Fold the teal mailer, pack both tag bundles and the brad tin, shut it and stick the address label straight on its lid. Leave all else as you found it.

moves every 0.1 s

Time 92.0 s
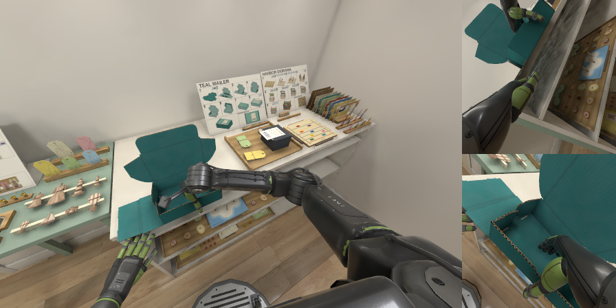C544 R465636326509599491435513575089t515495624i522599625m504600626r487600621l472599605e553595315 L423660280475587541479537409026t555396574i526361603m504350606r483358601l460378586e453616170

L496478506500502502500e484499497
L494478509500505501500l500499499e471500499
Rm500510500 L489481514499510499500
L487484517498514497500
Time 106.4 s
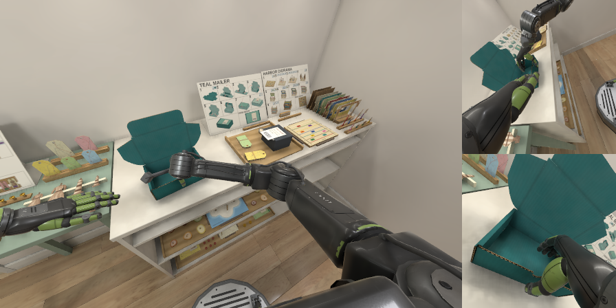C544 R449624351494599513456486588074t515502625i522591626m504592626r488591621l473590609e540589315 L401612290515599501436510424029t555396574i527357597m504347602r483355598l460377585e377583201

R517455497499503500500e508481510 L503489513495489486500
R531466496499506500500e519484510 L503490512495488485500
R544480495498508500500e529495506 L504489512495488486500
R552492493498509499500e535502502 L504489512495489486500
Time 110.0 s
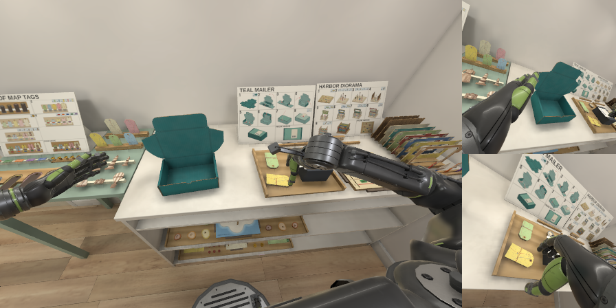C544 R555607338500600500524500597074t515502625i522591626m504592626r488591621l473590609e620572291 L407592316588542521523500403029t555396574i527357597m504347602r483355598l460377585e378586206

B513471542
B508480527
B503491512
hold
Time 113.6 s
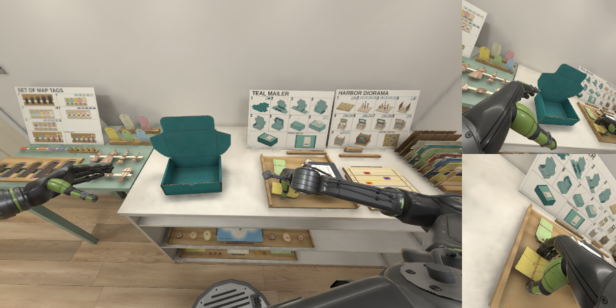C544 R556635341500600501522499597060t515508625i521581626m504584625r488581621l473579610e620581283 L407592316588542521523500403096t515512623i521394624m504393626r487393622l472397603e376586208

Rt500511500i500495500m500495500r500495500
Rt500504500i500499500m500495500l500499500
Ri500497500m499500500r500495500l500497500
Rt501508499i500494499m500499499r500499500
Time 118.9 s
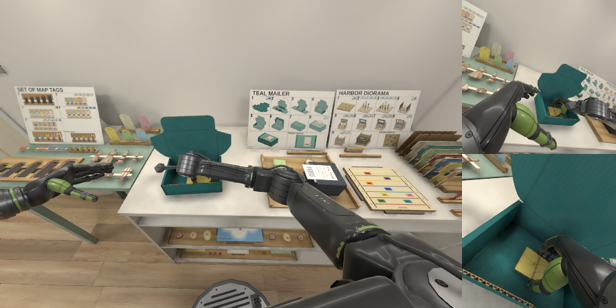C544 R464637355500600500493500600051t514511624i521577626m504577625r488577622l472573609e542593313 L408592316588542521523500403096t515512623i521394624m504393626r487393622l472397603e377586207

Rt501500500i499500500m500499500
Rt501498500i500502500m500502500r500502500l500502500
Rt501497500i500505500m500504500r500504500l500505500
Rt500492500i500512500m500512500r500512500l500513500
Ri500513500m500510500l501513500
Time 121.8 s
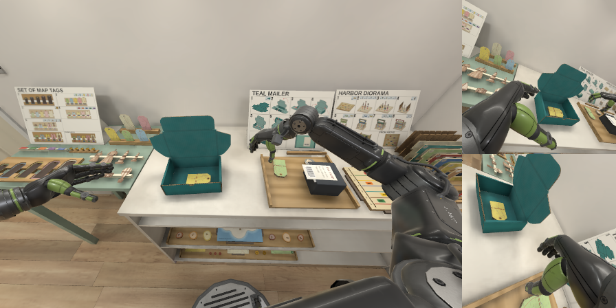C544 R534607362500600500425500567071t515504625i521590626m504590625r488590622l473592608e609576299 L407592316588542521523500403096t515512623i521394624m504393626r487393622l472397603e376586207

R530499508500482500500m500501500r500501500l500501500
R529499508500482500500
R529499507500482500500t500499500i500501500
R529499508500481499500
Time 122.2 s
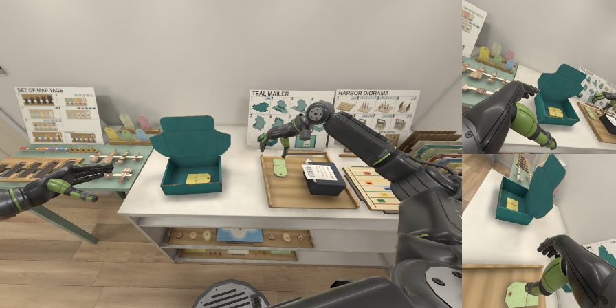C544 R546607366499600500410500544071t515504625i521590626m504590625r488591622l473591608e611574297 L407592316588542521523500403096t515512623i521394624m504393626r487393622l472397603e376586207

R529499508500482499500r500501500
R529499508500482500500
R527500506500483500500
R522499505501486500500
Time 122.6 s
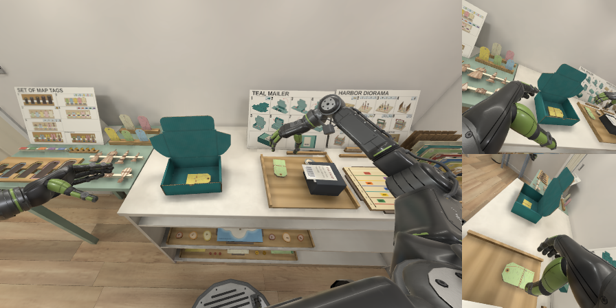C544 R559607369500600500402500519072t515503625i521591626m504590625r488591622l473591608e609574300 L407592316588542521523500403096t515512623i521394624m504393626r487393622l472397603e376586207

R514498504501491499500
R507499501500496499500
hold
hold
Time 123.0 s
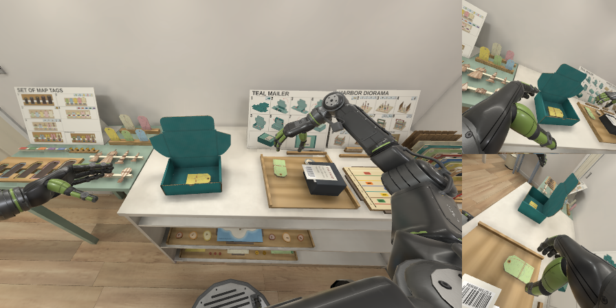C544 R562607370500600500401500511072t515503625i521591626m504590625r488591622l473591608e607573301 L407592316588542521523500403096t515512623i521394624m504393626r487393622l472397603e376586207

hold
R495511496
R491524494
R491537493
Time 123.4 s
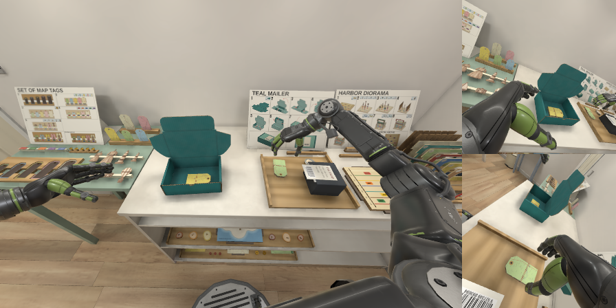C544 R560614369500600500401500511072t515503625i521591626m504590625r488591622l473591608e607576300 L407592316588542521523500403096t515512623i521394624m504393626r487393622l472397603e376586207

R492543494e500514495
R495542496
R499537498
R500530499
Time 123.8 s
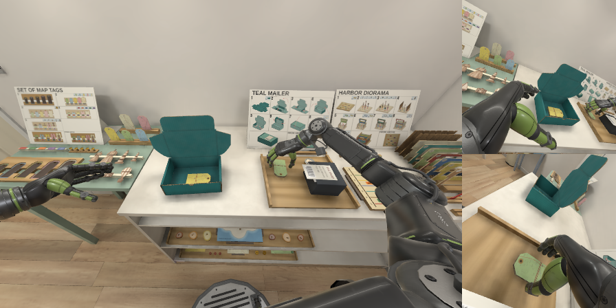C544 R558631368500600500401500511072t515503625i521591626m504590625r488591622l473591608e607581299 L407592316588542521523500403096t515512623i521394624m504393626r487393622l472397603e376586207

R501522499
R501511499
R500503499
hold
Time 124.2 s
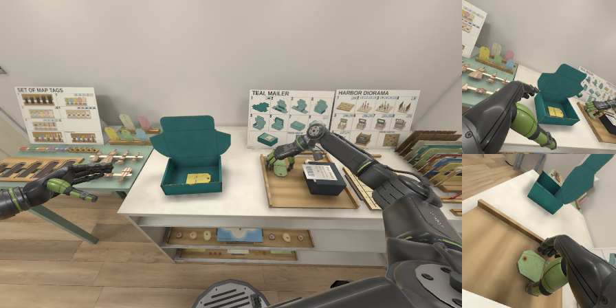C544 R558635368500600501401500511072t515503625i521590626m504590625r488591622l473591608e606584298 L407592316588542521523500403096t515512623i521394624m504393626r487393622l472397603e376586208

Rt500505500i500495500m500494501r500494500l500494501
Rt500511500i500489500m500488501r500488500l500488501
Rt500511500i500488500m500488500r500488500
Rt500498500i500490500m500488500r500495500l499494498
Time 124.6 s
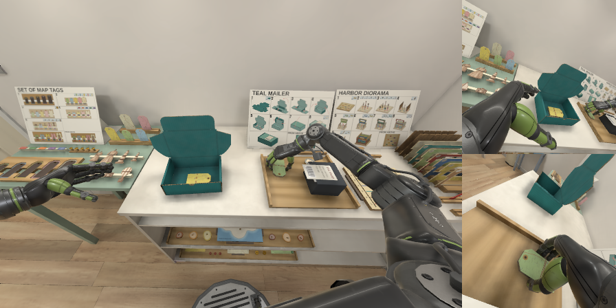C544 R558635368499600501401499511055t515511625i521580626m504582625r488580622l473579610e606584299 L408592316588542521523500403096t515512623i521394624m504393626r487393622l472397603e376586208

Rt500499500i500499500m500497500r500497500l499500499
Rt500505500i500497500m500506500
Rt501512499i500495499m500503499
Rt501516498i500490499m500498499r500497500l500499500
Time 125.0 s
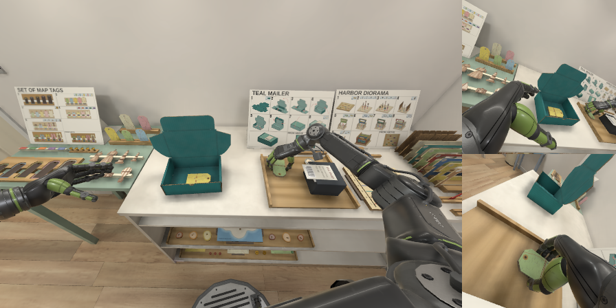C544 R558635368500600501401499511054t515512624i521580625m504583625r488579622l472579609e606584299 L407592316588542521523500403096t515512623i521394624m504393626r487393622l472397603e376586208

Rr500498500
Rt500514498i500489499m500496500l500497500
Rt500514498i499488499r500497499
hold
Ri500489499
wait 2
R502488498
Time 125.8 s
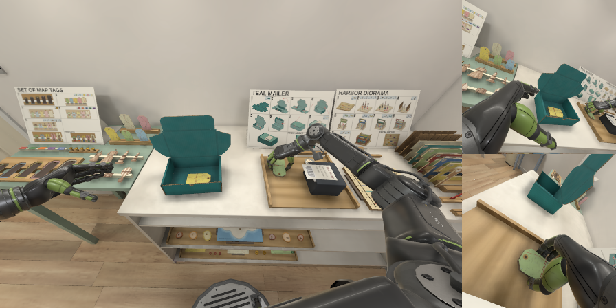C544 R558635368499600500401499511051t515513624i521580625m504580625r488578621l472576609e606584299 L407592316588542521523500403096t515512623i521394624m504393626r487393622l472397603e376586208

R502472498
R501455500
R499448499
R490451496500505500500
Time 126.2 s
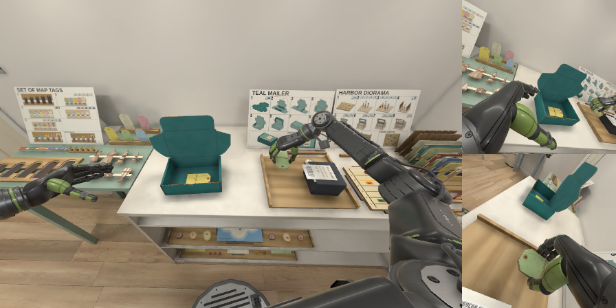C544 R558622368500600500401500511051t515513624i521580625m504580625r488578621l472576609e608578299 L407592316588542521523500403096t515512623i521394624m504393626r487393622l472397603e376586207

R481462493500511500500e507485499
R474477491500516500500e507491496
R471491490500518500500
R469498490500519501500
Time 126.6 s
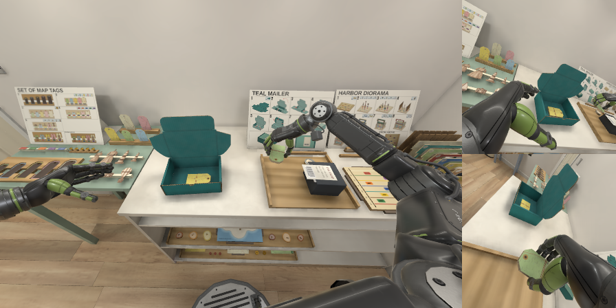C544 R549609365501600500404501528051t515513624i521580625m504580625r488578621l472576609e610575298 L407592316588542521523500403096t515512623i521394624m504393626r487393622l472397603e376586207

R469498490500519501500
R469498490500519501500
R468498490500519500500
R468498490500519500500
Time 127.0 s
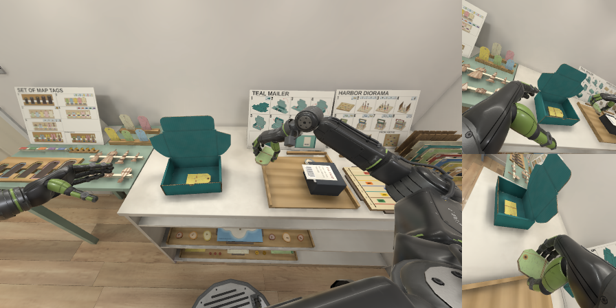C544 R534609361501600500418501557051t515513624i521580625m504580625r488578621l472576609e609576299 L407592316588542521523500403096t515512623i521394624m504393626r487393622l472397603e376586207

R468498490501519501500
R469498490501519501500
R468498490500519500500
R465498491500519500500
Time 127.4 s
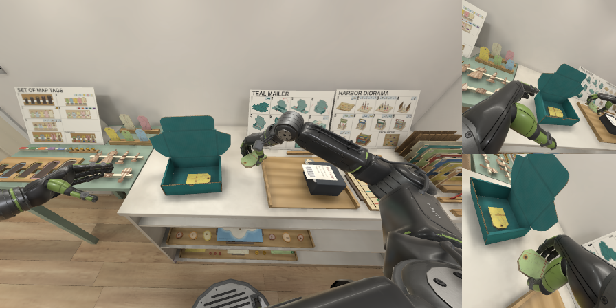C544 R520609357500600500437500578051t515513624i521580625m504580625r488578621l472576609e602579304 L407592316588542521523500403096t515512623i521394624m504393626r487393622l472397603e376586207

R460499492500518500500e465507522
R454499495500517500500e454506525
R449500497500517500500e446507524
R446501498500516501500e440506521
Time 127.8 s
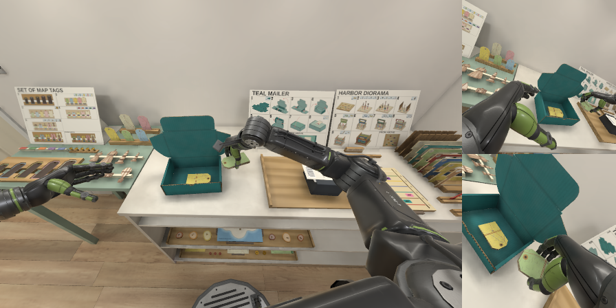C544 R501609355500600500459500591051t515513624i521580625m504580625r488578621l472576609e582582314 L408592316588542521523500403096t515512623i521394624m504393626r487393622l472397603e376586207

R447501499500515500500e439502517
R447501499501514500500
R447501499501514500500
R449506499501514500500
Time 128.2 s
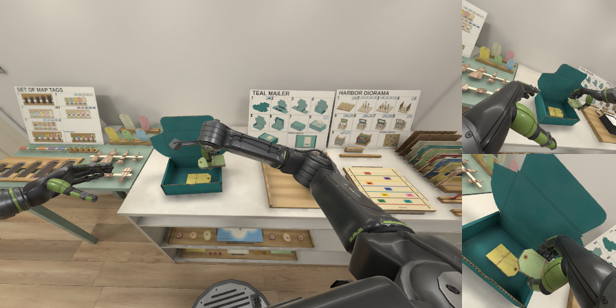C544 R478610355500600500480500598051t515513624i521580625m504580625r488578621l472576609e556583319 L408592316588542521523500403096t515512623i521394624m504393626r487393622l472397603e377586207

R454513499500513501500
R471529499500508501500
R489543499e488517491
R500544499501501500500e500517492
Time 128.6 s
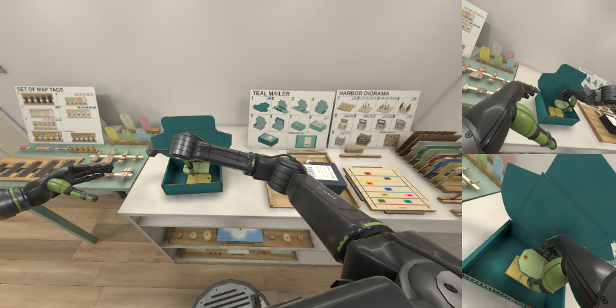C544 R464622354500600500493501600051t515513624i521580625m504580625r488578621l472576609e542586316 L408592316588542521523500403096t515512623i521394624m504393626r487393622l472397603e377586207

R503534500
R501524499
R501518499
R501509499
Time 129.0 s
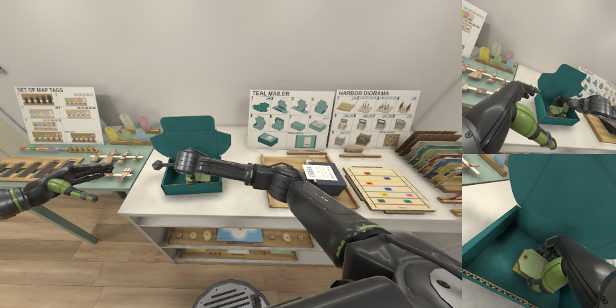C544 R464634354500600500493500600051t515513624i521580625m504580625r488578621l472576609e541592314 L408592316588542521523500403096t515512623i521394624m504393626r487393622l472397603e377586207

Rt499515499i499490499r500498500
R502501499
hold
R501499500
R501499500500500500500
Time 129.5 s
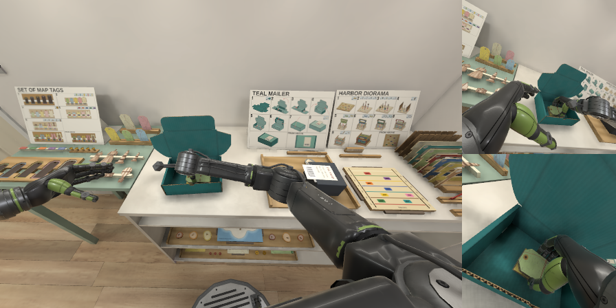C544 R464634355500600500493500600051t514513625i521580625m504580625r488579621l472576609e541592314 L408592316588542521523500403096t515512623i521394624m504393626r487393622l472397603e377586208

hold
hold
R501499499
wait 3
Rt501514498m500497499
Rt500507500i500495500m500499500r500499500
Rt500499500i500501500m500501500r500501500
Rt500498500i500502500m500503500r500503500l500503500
Rt500496500i500504500m500505500r500505500l500505500
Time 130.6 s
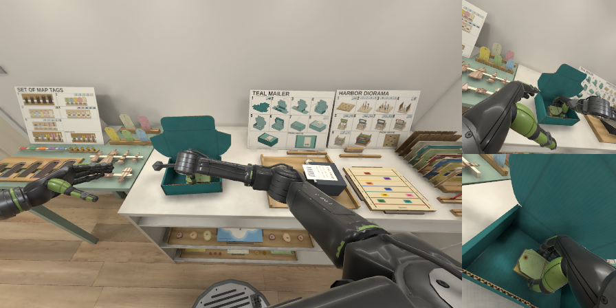C544 R464634355500600500493500600055t514511625i521581626m504581625r488580621l472577609e541592314 L408592316588542521523500403096t515512623i521394624m504393626r487393622l472397603e377586207

Rt500491500i500509500m500508500r500510500l500513500
Rt501493500i500507500r500508500l501510500
Rt501496500
Rt501500500l500503499
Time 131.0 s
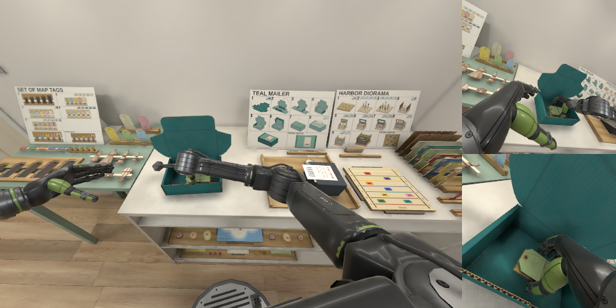C544 R464634355500600501493500600070t515504625i521589626m504589625r487589622l473589609e541592313 L408592316588542521523500403096t515512623i521394624m504393626r487393622l472397603e377586207

R502491499
R502478499
R502464499
R502454499
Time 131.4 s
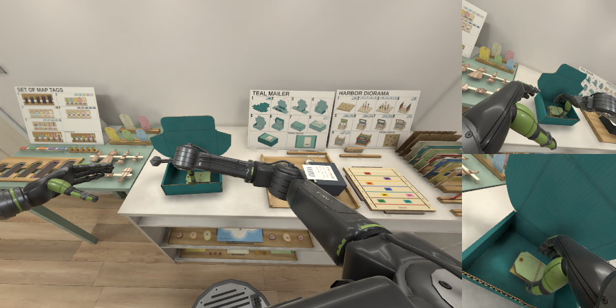C544 R464626354500600501493499600069t515504625i521589626m504589625r487590622l472592608e541589315 L408592316588542521523500403096t515512623i521394624m504393626r487393622l472397603e377586207

R510453500499498500500
R523458500499495500500e520481511
R538472500500493500500
R549485500500491500500
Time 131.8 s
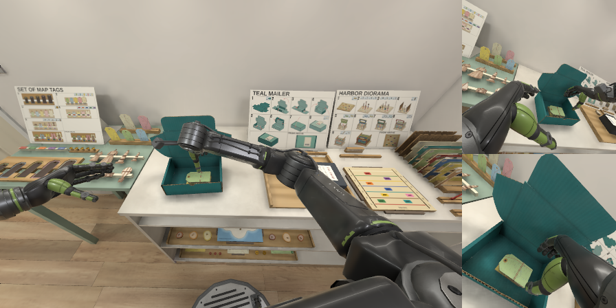C544 R471610355500600500488500599069t515504625i521589626m504589625r487590622l472592608e550582319 L408592316588542521523500403096t515512623i521394624m504393626r487393622l472397603e377586207

R554494500499490500500
R554496500499490500500
R553496500500490500500
R554495500500489500500e557494486
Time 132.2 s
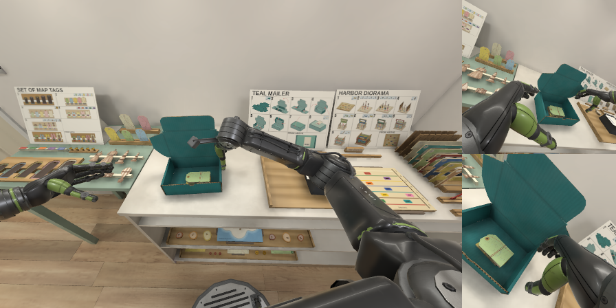C544 R495607355500600501472499596069t515504625i521589626m504589625r487590622l472592608e574583316 L408592316588542521523500403096t515512623i521394624m504393626r487393622l472397603e376586207

R554496501499489499500e555490483
R554496503499489500500
R553498505500489500500
R553499508500489500500
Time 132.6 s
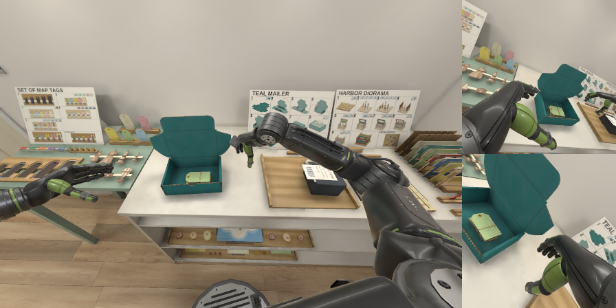C544 R515606356500600500458500591069t515504625i521589626m504589625r487590622l472592608e597580307 L408592316588542521523500403096t515512623i521394624m504393626r487393622l472397603e376586207

R553499511500488500500t500502500i500499500m500499500
R552500513500488500500t500507500i500497500m500498500
R552500513499488500500t500502500i500499500m500499500
R552500513499488500500t500498500i500501500m500501501l500499500
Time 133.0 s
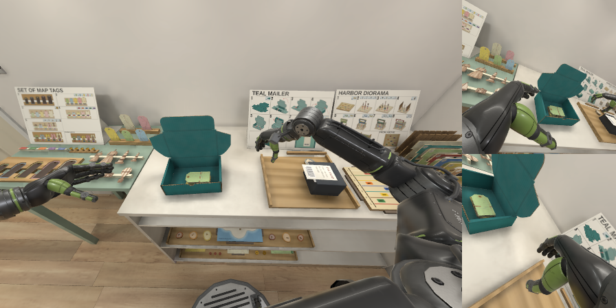C544 R540606362500600500441500581064t515509625i521587626m504588625r487590622l472592608e612575296 L407592316588542521523500403096t515512623i521394624m504393626r487393622l472397603e376586207

R552500512500488500500
R551500512501489500500
R552500512500488500500l501499501
R552500513500488500500m500499500r500499500l501500500
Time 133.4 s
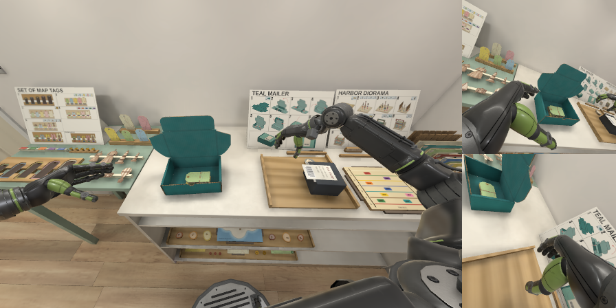C544 R562606368500600500428500569069t515505625i521589626m504589626r487590622l472590609e618571289 L407592316588542521523500403096t515512623i521394624m504393626r487393622l472397603e376586208

R552500513500488499500t500502500i500499500m500499499
R552500512500488499500t500507500i500497500m500498499l500501500
R552499513500487499500t500502500i500499500
R551500513500487499500t500498500i500501500m500501501
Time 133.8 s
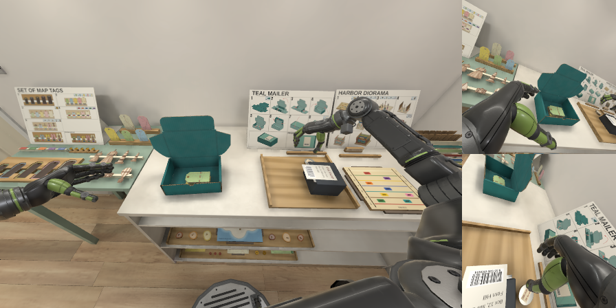C544 R584607374500600500417500555063t515509625i521587626m504587625r488589622l473591608e617571291 L407592316588542521523500403096t515512623i521394624m504393626r487393622l472397603e376586207

R545500511500489499500m500501501
R536499508500492499500m500501500
R523499505501495499500
R509499501
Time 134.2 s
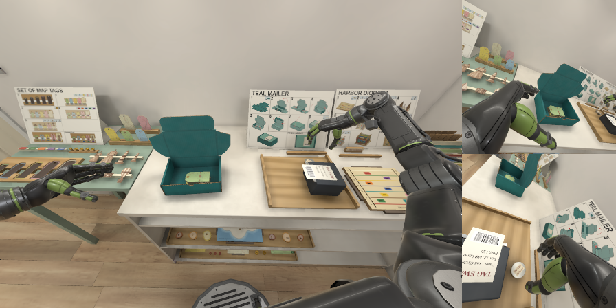C544 R599607378499600500411500545067t515506625i521588626m504588626r488589622l473591609e612569298 L407592316588542521523500403096t515512623i521394624m504393626r487393622l472397603e376586207

R502499499500499499500
hold
hold
R499501499
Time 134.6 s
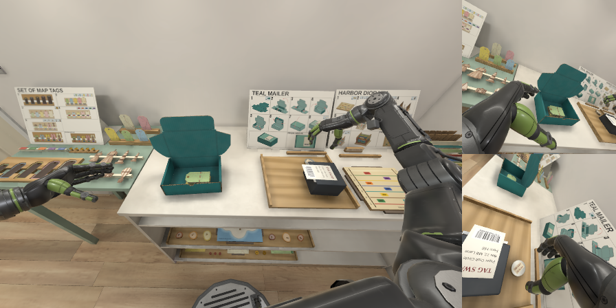C544 R600607378500600500410500543067t515506625i521588626m504589625r488589622l473591609e611569298 L407592316588542521523500403096t515512623i521394624m504393626r487393622l472397603e376586207

R495511498
R491523497e503508494
R491535497e502511494
R493542498
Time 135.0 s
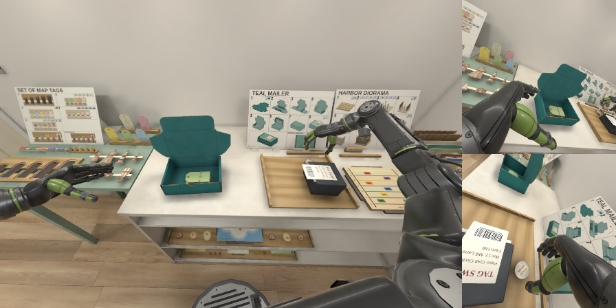C544 R597616378501600500410501544067t515506625i521588626m504589625r488589622l473591609e612572297 L407592316588542521523500403096t515512623i521394624m504393626r487393622l472397603e376586207

R496542498
R499537499
R500529499
R499521499
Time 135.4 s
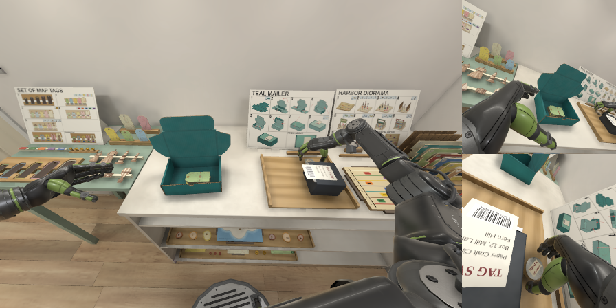C544 R596633377500600500410500544067t515506625i521588626m504589625r488589622l473591609e610579297 L407592316588542521523500403096t515512623i521394624m504393626r487393622l472397603e376586207

R500511499
hold
hold
Rt500504500i500495500m500494501r500494500l500495501
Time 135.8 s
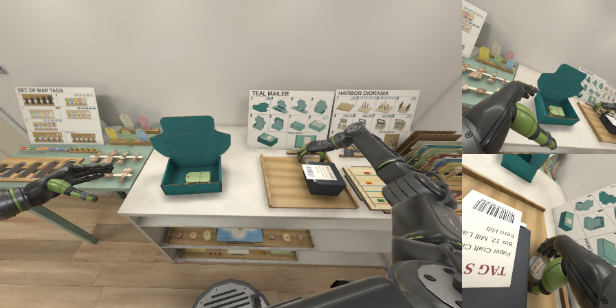C544 R596635378500600501410500544067t515506625i521588626m504588625r488589622l473591609e609580297 L407592316588542521523500403096t515512623i521394624m504393626r487393622l472397603e376586208

Rt500510500i500489500m500488501r500488500l500488501
Ri500489500m500488500r500488500l500489500
Rt500509500i500489500m500488500r500494500l499491499
Rt500508500i500494500m500489500r500495500l499497500
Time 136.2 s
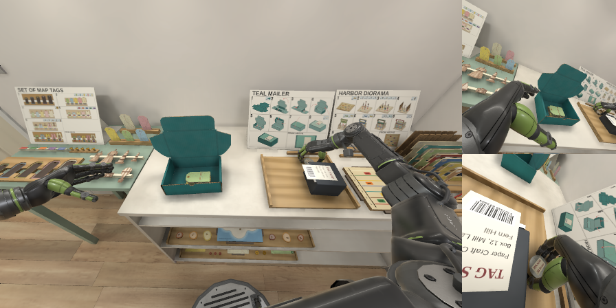C544 R596635378500600501410499544048t515515625i521577626m504579626r488576622l473577609e609580297 L407592316588542521523500403096t515512623i521394624m504393626r487393622l472397603e376586208

Rt500498500i500499500m500494500l500498500
Rt500501499i500497499m500500499r500495500l500496500
Rt500507499i500494499m500498499
Rt501514498i500492499m500497499
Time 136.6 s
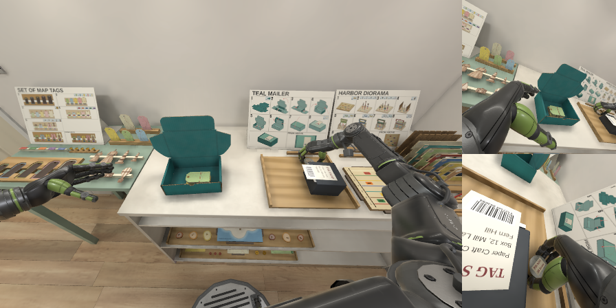C544 R596635378500600501410499544046t515515624i521576625m504577625r488571622l472573609e609580297 L407592316588542521523500403096t515512623i521394624m504393626r487393622l472397603e376586208

Rt501514498i500491499
Rt501514498i500488498m500494499r500498500l500498500
Rr500497500
Rm501493499
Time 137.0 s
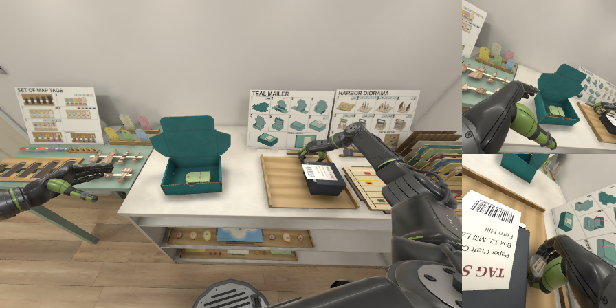C544 R596635378500600501410499544043t516518624i521576625m504576625r488568622l472571609e609580297 L407592316588542521523500403096t515512623i521394624m504393626r487393622l472397603e376586207

hold
hold
R502488497
R502472497
R501454499
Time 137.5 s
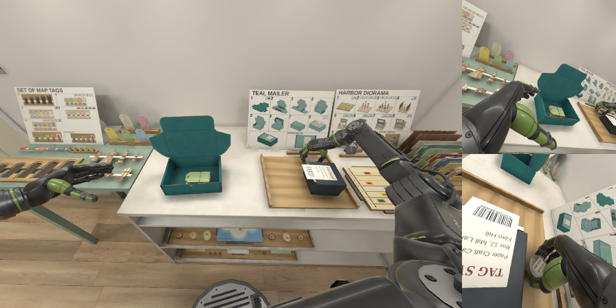C544 R596630377500600500410500544043t516517625i522575625m504576625r488568622l472571609e610578296 L407592316588542521523500403096t515512623i521394624m504393626r487393622l472397603e376586207

R498448499500501500500
R486452495500504500500
R472462492500507500500e514487488
R459478488500510500500
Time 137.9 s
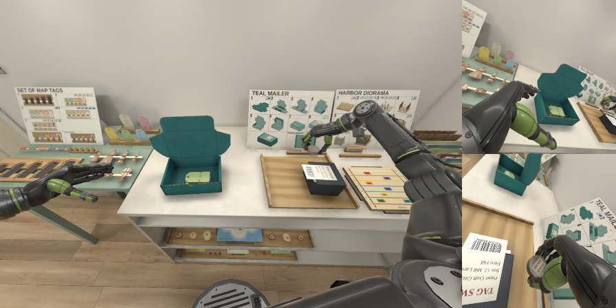C544 R590611376501600500413501549043t516517625i522575625m504575625r488568622l472571609e615571293 L407592316588542521523500403096t515512623i521394624m504393626r487393622l472397603e376586207

R451491486500512501500
R447498484500513501500
R447498485500513501500
R447498485500513501500
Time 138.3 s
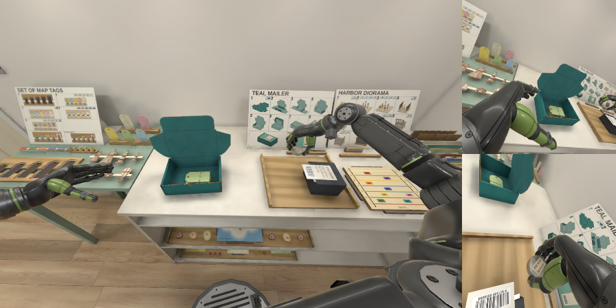C544 R569609370501600500423500564043t516517625i522575625m504575625r488568622l472571609e619571289 L407592316588542521523500403096t515512623i521394624m504393626r487393622l472397603e376586207

R447498485500513501500
R447498485500513501500
R447498485500513501500
R447498485500513501500
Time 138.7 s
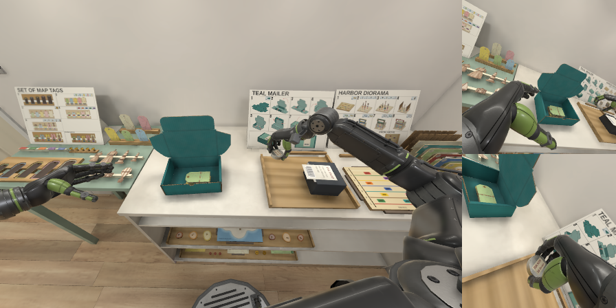C544 R546609364500600500436500577043t516517625i522575625m504575625r488568622l472571609e615574293 L407592316588542521523500403096t515512623i521394624m504393626r487393622l472397603e376586208

R447497486500513500500
R448497486500513500500e470510526
R449498486500512500500e465510527
R448499488500512500500e459511528
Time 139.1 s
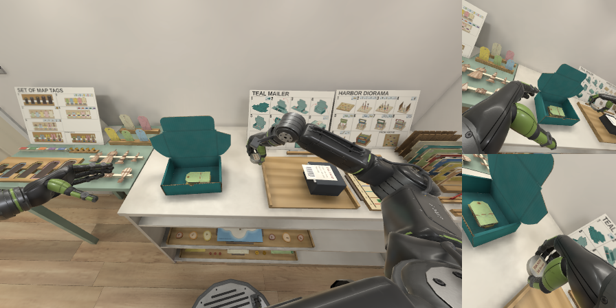C544 R524608358500600500452500588043t516517625i522575625m504575625r488568622l472571609e602579304 L407592316588542521523500403096t515512623i521394624m504393626r487393622l472397603e376586207

R447499491500511501500
R446499495501510501500
R448500498500508500500
R446500499500507500500
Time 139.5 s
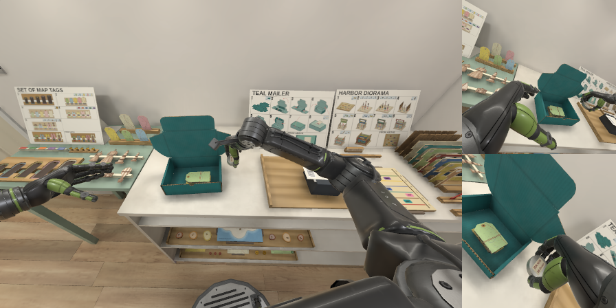C544 R500609356500600500466500594043t516517625i522575625m504575625r488568622l472571609e580583314 L408592316588542521523500403096t515512623i521394624m504393626r487393622l472397603e376586207

R448501499500508500500
R448500499501508500500
R447500500501507500500e443494507
R447500500501507500500e443490504
